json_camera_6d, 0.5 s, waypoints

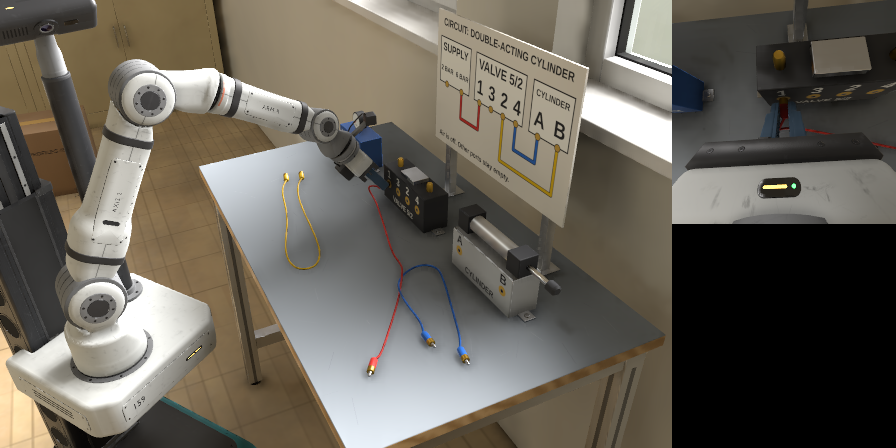R 102 -96 1452, 63 49 60, 39 47 -79, 11. Base. Camera 765, -6 -84 -54
{"arm": {"position": [0.102, -0.096, 1.452], "rotation": [0.674, -0.731, -0.108, 0.389, 0.475, -0.790], "gripper": 0.011}, "base": [0.000, 0.000, 0.000]}

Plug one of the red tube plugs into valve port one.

{"arm": {"position": [0.101, -0.096, 1.452], "rotation": [0.663, -0.739, -0.119, 0.389, 0.476, -0.788], "gripper": 0.000}, "base": [0.000, 0.000, 0.000]}
